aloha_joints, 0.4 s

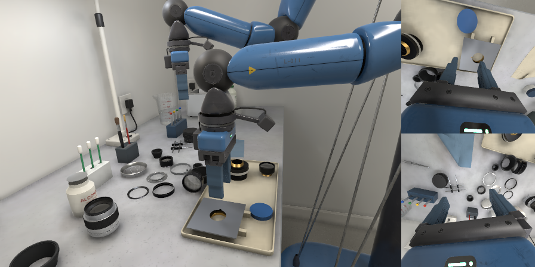R joints -2 20 90 0 -110 2, 549 -198 215, 0 0 -100, 0 100 0, 94. L joints -14 11 77 0 -88 -11, 490 116 74, 0 0 -100, 42 91 0, 47. Torso joints 831. Base. Camera 544 517 330, -5 -94 -33, -99 8 -7
[-0.239, 0.190, 1.345, -0.002, -1.534, -0.193, 0.50, -0.037, 0.347, 1.568, 0.000, -1.916, 0.037, 1.00, 0.831, 0.000, 0.000, 0.000]

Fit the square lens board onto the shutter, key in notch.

[-0.238, 0.203, 1.239, -0.002, -1.441, -0.202, 0.50, -0.037, 0.348, 1.568, 0.000, -1.916, 0.037, 1.00, 0.831, 0.000, 0.000, 0.000]
